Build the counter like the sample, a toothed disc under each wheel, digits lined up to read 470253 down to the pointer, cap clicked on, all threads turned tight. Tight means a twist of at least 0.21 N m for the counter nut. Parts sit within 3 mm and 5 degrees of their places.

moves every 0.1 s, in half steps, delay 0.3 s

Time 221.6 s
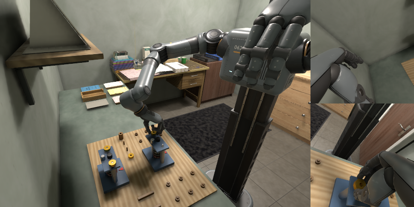C529 R498634418500600500600500501021t517528623i525566625m506566625r487540563e505553488 L547525323500600500576500565096t517513622i529394623m506393625r482393621e656477350

R496498500498608500500r500501497
R496498500498590502500
R496498500498570502500
R496498500498560500500t500511497r500501499
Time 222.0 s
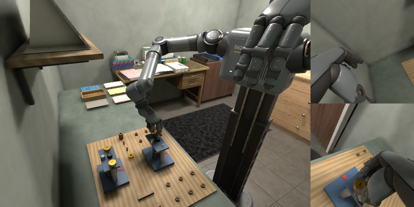C529 R498634418500600501567501426021t517528623i525566625m506566624r487540559e508547506 L547525323500600500576500565096t517513622i529394623m506393625r482393621e656477350

R498498500498556500500e520510534
R500498498498556502500e527540540
R500496498498558502500e533558541
R498496500498562502500t499509498i500495498m500494498r500501500
